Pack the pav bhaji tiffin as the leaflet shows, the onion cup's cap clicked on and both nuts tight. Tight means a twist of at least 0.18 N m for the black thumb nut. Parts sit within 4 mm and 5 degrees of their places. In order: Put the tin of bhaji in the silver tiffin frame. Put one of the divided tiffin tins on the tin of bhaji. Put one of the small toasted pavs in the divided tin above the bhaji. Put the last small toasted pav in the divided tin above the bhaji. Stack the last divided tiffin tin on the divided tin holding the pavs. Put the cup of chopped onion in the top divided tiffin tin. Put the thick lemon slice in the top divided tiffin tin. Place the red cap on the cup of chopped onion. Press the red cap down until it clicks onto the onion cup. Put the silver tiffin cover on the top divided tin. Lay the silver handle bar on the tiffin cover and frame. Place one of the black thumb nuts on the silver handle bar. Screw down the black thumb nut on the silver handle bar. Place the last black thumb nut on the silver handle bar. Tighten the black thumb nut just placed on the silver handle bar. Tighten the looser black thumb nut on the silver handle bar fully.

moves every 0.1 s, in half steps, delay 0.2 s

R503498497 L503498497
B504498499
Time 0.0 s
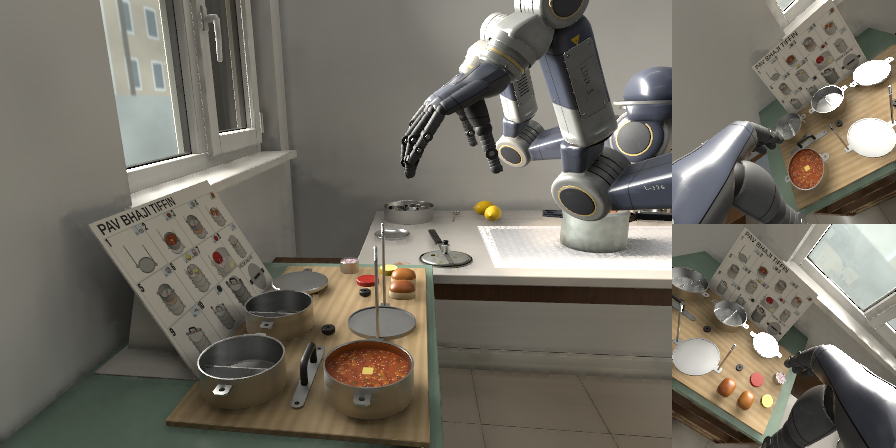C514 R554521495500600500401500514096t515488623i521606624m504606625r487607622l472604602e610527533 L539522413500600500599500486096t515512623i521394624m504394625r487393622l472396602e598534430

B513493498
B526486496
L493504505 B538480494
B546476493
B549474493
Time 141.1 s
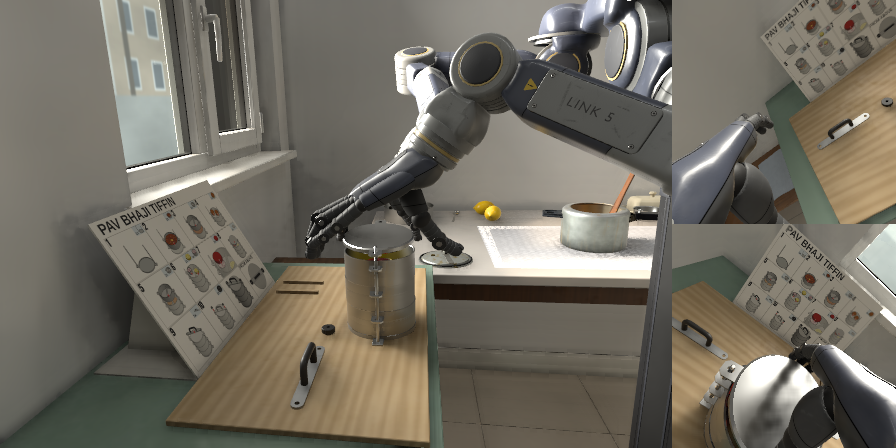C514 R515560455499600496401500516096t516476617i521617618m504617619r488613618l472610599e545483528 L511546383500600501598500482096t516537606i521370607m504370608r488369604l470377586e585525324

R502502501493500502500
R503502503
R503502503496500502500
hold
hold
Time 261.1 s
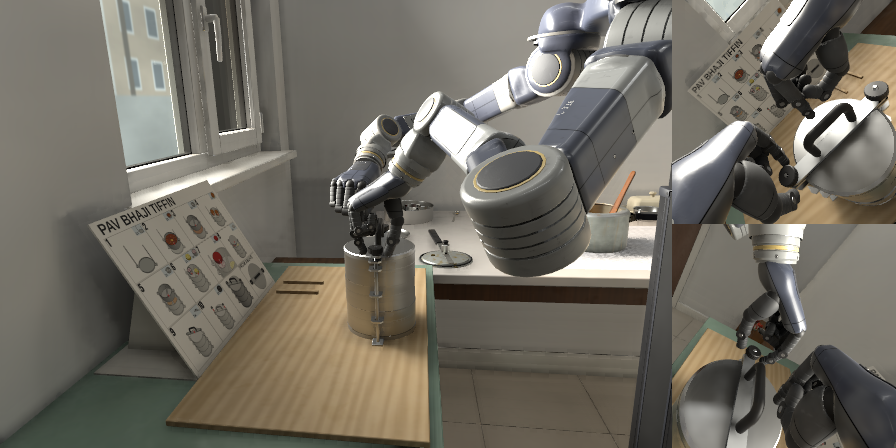C514 R506556459486594470460467414000t521544581i517548624m506543574r490540566l478539560e575513553 L512559437499600500593501463017t514476624i516431626m507455570r490458561l478460555e540524350

Lt501500500m500501504l500500503
Li499500500l500500502
Lr500500502l500500502
L503500497
L501500496r500501501
Lr500501501l501501501
Lr500502501l501501501
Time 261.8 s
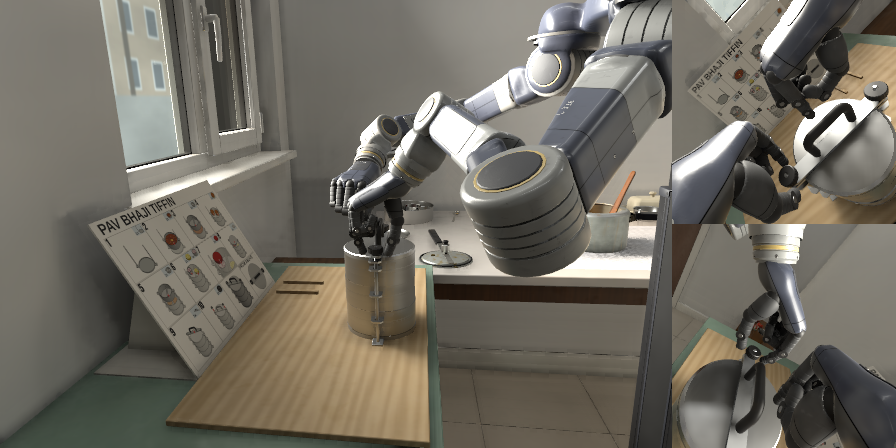C514 R506556459486594470460467414000t521544581i517548624m506543574r490540566l478539560e575513553 L512559437499600500593501463017t515476624i515431626m507456573r490458565l478460558e540524349

Lr500501501
Li500502499
Lt500496500i500506499
L503498500i500506500
Lt500496500i500504500
Lt500496500i500498500
Lt501498500i501504499
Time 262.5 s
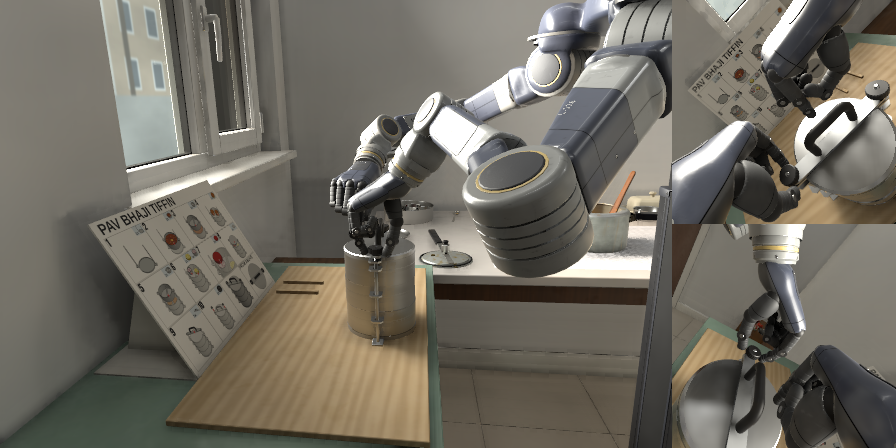C514 R506556459486594470460467414000t521544581i517548624m506543574r490540566l478539560e575513553 L512559437499600500593501463012t515473624i515435625m507456573r490460566l479461559e540524349

Lt501494499i501509498m500500499r500500499l500500499
Lt501491497i502513496m500500497r500500497l500500497
Lt501490497l501500497
Lt501489497i502512497m500500497r500500497
Lm500500497r500500497l501499498
Lm500500497l500500498
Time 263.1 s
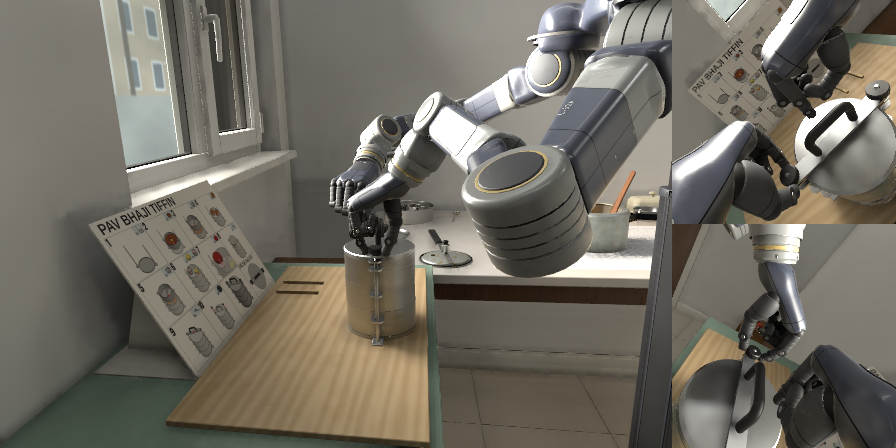C514 R506556459486594470460467414000t521544581i517548624m506543574r490540566l478539560e575513553 L512559437499600500593501463010t515472624i516436625m507456571r490460563l479461557e540524349

Lm500500497r500500497l500500498
Lm500500497r500500497l500500498
hold
Lm500500497r499499498l500499498
hold
